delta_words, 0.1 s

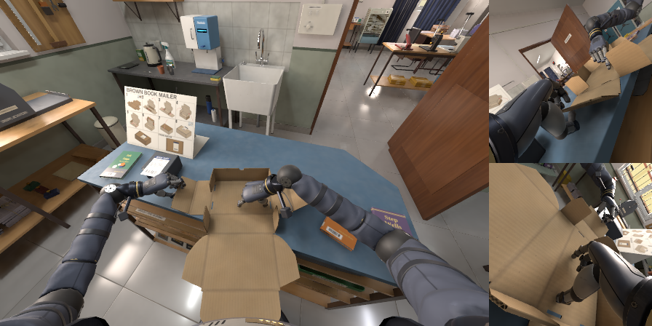R 28 573 327, -1 99 15, -100 -1 -1, 58, tips 14 -5 124, 14 94 125, 6 43 73, -10 41 64, -22 39 59. L -257 557 387, 59 76 26, -70 64 -31, 10, tips 18 -29 106, 18 -65 107, 6 -43 75, -10 -41 66, -22 -39 60. Base. Head 0 46. Camera 589, 0 72 70, 100 0 0

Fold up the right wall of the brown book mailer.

R right 2 down 16 away 1 tipnear 1 tipright 1 close 3t502503500i501500500m500500500r500500500l500500500 L right 16 up 4 away 2 tipnear 1 tipleft 1 close 1t500500500i500500500m500500500r500500500l500500500
